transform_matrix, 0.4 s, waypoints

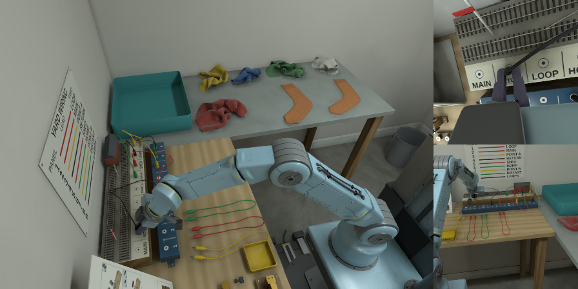R 771 -122 83, 59 3 -81, 3 -100 -1, 10. Base. Camera 624 349 865, -14 -71 -69, -98 20 0
matrix: 0.807 0.030 0.590 0.771 0.017 -0.999 0.027 -0.122 0.591 -0.012 -0.807 0.083; gripper: 0.010
base: 0.000 0.000 0.000

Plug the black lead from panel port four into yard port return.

matrix: 0.814 0.029 0.580 0.771 0.013 -0.999 0.031 -0.122 0.580 -0.017 -0.814 0.066; gripper: 0.000
